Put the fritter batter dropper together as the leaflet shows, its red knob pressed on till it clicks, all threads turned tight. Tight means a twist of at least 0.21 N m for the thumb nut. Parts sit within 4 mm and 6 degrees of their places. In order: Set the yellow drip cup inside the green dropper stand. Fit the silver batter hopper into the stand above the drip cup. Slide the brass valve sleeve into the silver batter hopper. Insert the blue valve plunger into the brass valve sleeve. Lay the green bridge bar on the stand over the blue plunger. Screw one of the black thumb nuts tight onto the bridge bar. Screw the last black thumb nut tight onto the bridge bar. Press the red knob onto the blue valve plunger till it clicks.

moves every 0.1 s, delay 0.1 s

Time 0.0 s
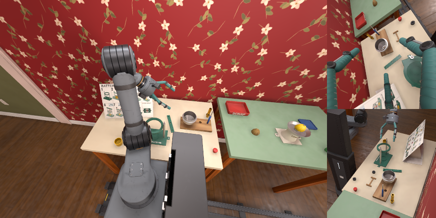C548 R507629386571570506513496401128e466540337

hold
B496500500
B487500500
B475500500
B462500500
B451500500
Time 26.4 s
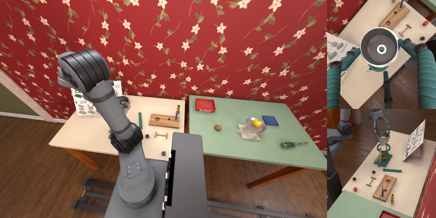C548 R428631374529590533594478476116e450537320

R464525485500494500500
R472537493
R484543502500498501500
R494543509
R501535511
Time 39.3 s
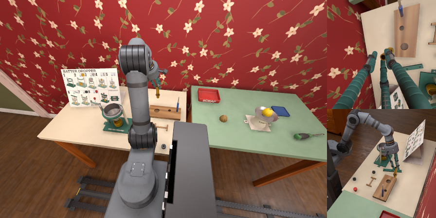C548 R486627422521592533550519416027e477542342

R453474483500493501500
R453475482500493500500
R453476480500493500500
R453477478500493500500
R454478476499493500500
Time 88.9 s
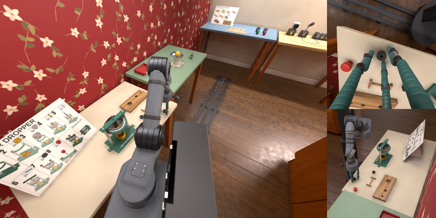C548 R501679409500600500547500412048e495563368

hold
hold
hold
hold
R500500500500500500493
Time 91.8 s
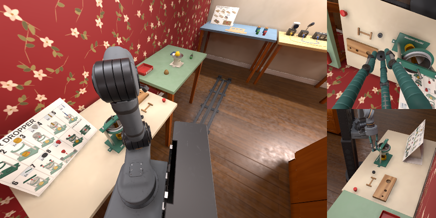C548 R451623378493598521546522414028e474536307

R469499476484500494500
R476503481488500496500
R483506486494500498500
R491504491
R497501497499500500500
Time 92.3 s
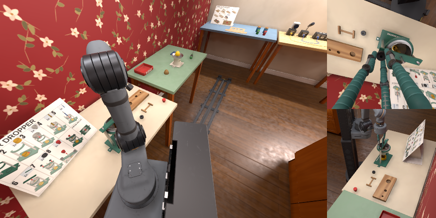C548 R439624367500600501547501412028e464536315

hold
hold
hold
hold
R500501499
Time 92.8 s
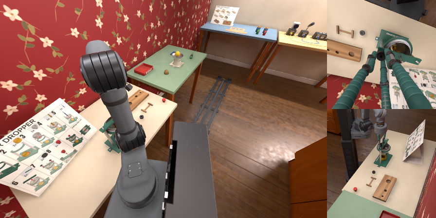C548 R438624367500600500547500412028e464536315

R500503499
R499505499499500499500
R499505499
R500505500
R500505500
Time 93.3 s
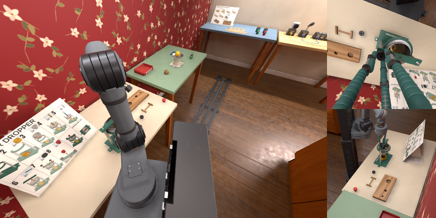C548 R438626366501600499547499412028e463536316

R500506500
R500506500
R500504500
R500500500
hold
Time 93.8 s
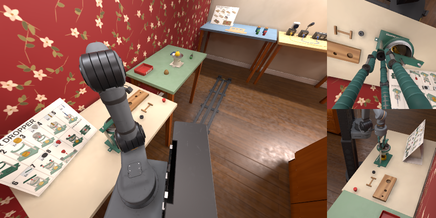C548 R438628367501600499547499412028e462536317

hold
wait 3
R500501500500500500507
R500501500500503500500
R500501500500522500500
R500501500500543500500
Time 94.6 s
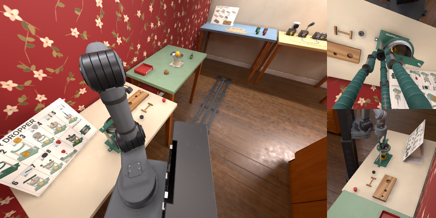C548 R438628367501600499545499411028e462536317

R500501500500552500500
R500501500500554500500
R500501500501555500500
R500501500501555500500
R501501500500555500500
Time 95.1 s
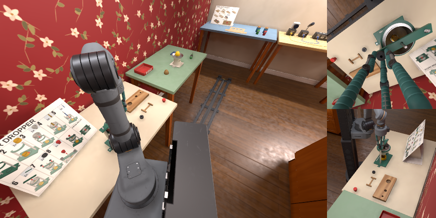C548 R438628367501600499458500409028e458536315

R501501500500552500500
R501501499501539500500
R501501499500526500500
R501501499500519500500
R501501499500518500500
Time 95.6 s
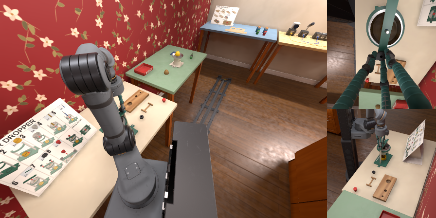C548 R438628367501600499406500467029e454536313

R501501499500518500500
R501501499500521500500
R501501499500533500500
R501501499500546500500
R501501499500553500500
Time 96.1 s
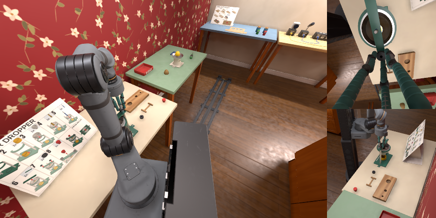C548 R438628367500600499400500500028e452536312

R501501499500554500500
R501501499500554500500
R501501499500552500500
R501501498500540500500
R501501498500526500500
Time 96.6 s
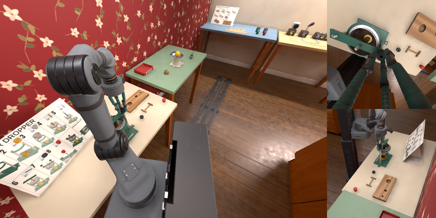C548 R438628367500600499452501587028e447536312

R501501498500519500500
R501501498500518500500
R500501498500518500500
R500501498500521500500
R500501498500533500500
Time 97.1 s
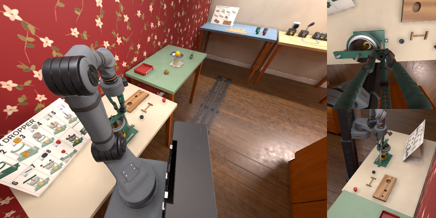C548 R438628367500600500490501599028e446537311

R500500498500546500500
R500500498500553500500
R500500499500552500500
R500500499500539500500
R500500499500526500500
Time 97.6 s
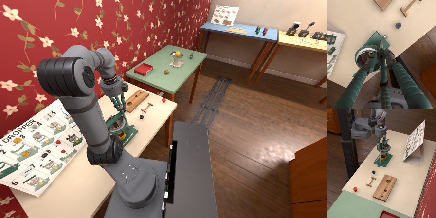C548 R438628367501600499565500576028e443537311

R500500499500520500500
R500500499500518500500
R500500499500517500500
R500500499500517500500
R500500499500511500500
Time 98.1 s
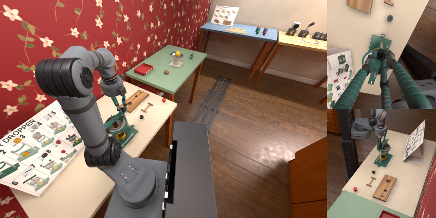C548 R438628367501600499590500544028e442537311

hold
hold
R500500499500499500510
hold
hold
